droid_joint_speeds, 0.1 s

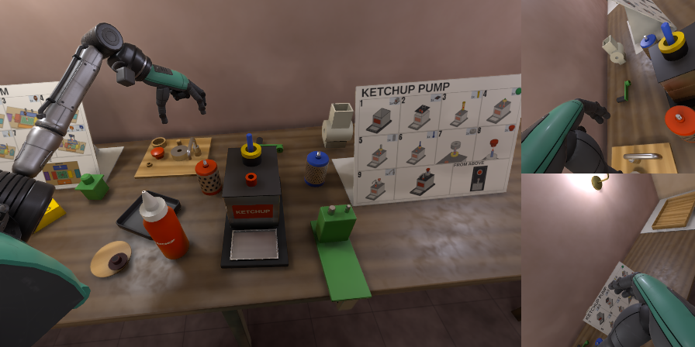R joints 81 72 -12 115 91 -90 109, 421 -265 584, 45 82 -37, 79 -55 -26, 96, tips 15 -12 123, 21 106 124, 4 106 125, -13 107 122, -28 104 102. L joints 46 54 -9 77 75 -84 -46, 563 444 196, 10 8 -99, -75 66 -2, 86, tips 15 4 124, 24 -97 125, 6 -97 125, -10 -40 66, -21 -39 60. Torso joints 262. Base. Head 22 39. Camera 125 32 518, 65 29 -70, 37 -93 -4

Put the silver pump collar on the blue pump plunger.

[0.00, 0.00, 0.00, 0.00, 0.00, 0.00, 0.00, 0.00, 0.000, 0.000, 0.000, 0.000, 0.000, 0.000, 0.000, 0.000, 0.000, 0.000, 0.000, 0.000, 0.000, 0.000, 0.000, 0.31, -0.16, -0.10, -0.99, -0.17, 0.18, -0.13, 0.10, 0.000, 0.000, 0.000, 0.000, 0.000, 0.000, 0.000, 0.000, 0.000, 0.000, 0.000, 0.000, 0.000, 0.000, 0.000, 0.000, 0.000, 0.000, 0.00, 0.00, 0.00]
